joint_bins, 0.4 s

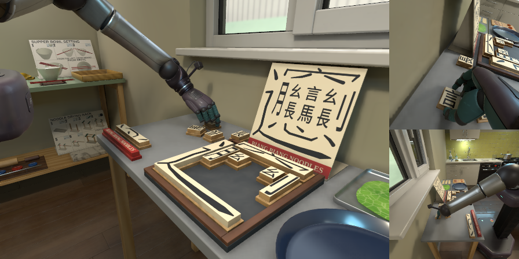R joints -47 78 -41 69 -4 42 135, 669 114 25, 41 0 -91, 0 -100 0, 26, tips 15 18 124, 15 75 126, 7 44 74, -10 40 66, -22 39 59. Torso joints 674. Base. Camera 146 -486 288, 56 75 -35, 80 -60 -1

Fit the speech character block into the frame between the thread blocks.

128 128 128 128 128 128 128 21 129 137 127 129 118 126 128 128 126 128 128 126 129 128 126 128 128 128 128
